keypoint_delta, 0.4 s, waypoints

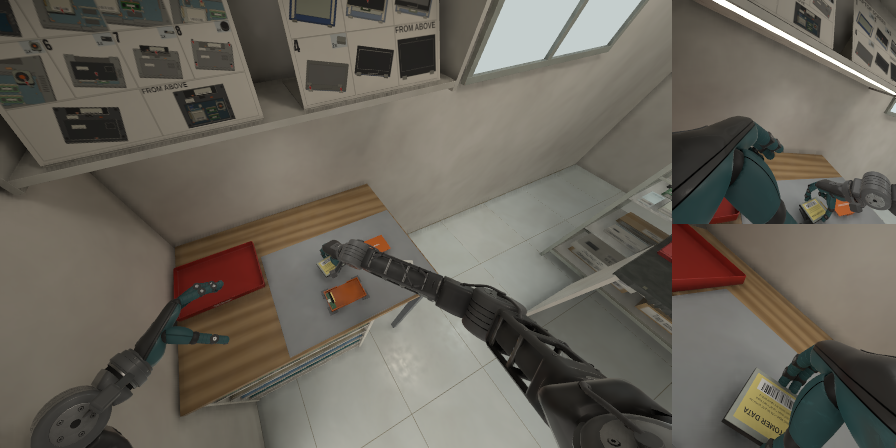R -17 781 406, -1 100 1, -59 -1 80, 64, tips 16 6 125, 24 85 125, 6 85 125, -10 42 57. L -248 494 139, 76 54 36, 35 13 -93, 96, tips 15 12 123, 21 -106 124, 4 -106 125, -13 -107 122. Base. Camera 834, 0 80 60, 100 0 0

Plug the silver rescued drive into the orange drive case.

R512498479515499543484500455t503539493i498480498m500480496r500501499 L500500500 B499500500
